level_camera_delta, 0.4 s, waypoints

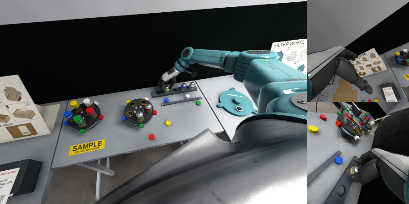R 83 539 502, -1 100 0, -98 -1 -21, 24, tips 15 27 124, 24 66 125, 6 67 125. L -510 61 90, 0 100 0, 52 0 -85, 96, tips 15 12 123, 21 -106 124, 4 -106 125. Base. Head -31 54. Camera 590, 0 81 59, 100 0 0

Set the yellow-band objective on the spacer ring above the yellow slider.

R500489500500500500485t502520494i498489497m500489496 L500500500 B500500500 E501500
